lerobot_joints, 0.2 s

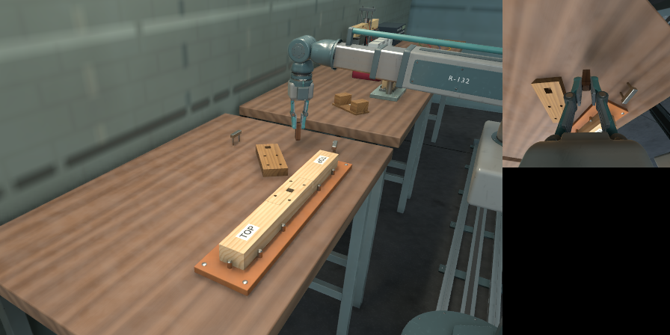R joints -2 93 51 89 0 -93 57, 650 16 82, 0 0 -100, -83 -56 0, 14. Torso joints 645. Camera 182 1088 522, 46 -76 -46, -86 -51 0
{"j1.pos": -1.5, "j2.pos": 93.3, "j3.pos": 51.2, "j4.pos": 89.1, "j5.pos": 0.0, "j6.pos": -93.1, "j7.pos": 57.5, "grip.pos": 15, "t1.pos": 645.3}

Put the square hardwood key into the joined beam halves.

{"j1.pos": -6.5, "j2.pos": 95.1, "j3.pos": 43.0, "j4.pos": 80.5, "j5.pos": 0.0, "j6.pos": -95.0, "j7.pos": 54.6, "grip.pos": 0, "t1.pos": 645.3}
